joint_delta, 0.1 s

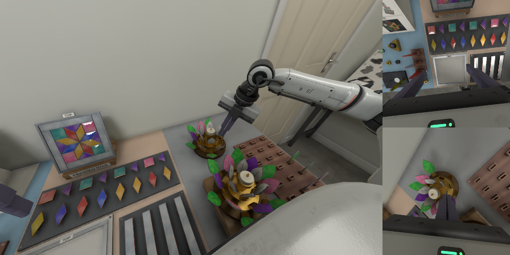R joints 79 76 -71 116 -90 84 97, 438 -330 110, 21 14 -97, -82 -51 -25, 2. L joints 120 64 -93 121 -67 103 -121, 350 270 219, 0 0 -100, 0 -100 0, 128. Torso joints 310. Base. Camera 145 -38 479, 67 -33 -66, -44 -90 0

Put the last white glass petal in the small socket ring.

R497499499498498497498498 B500500500
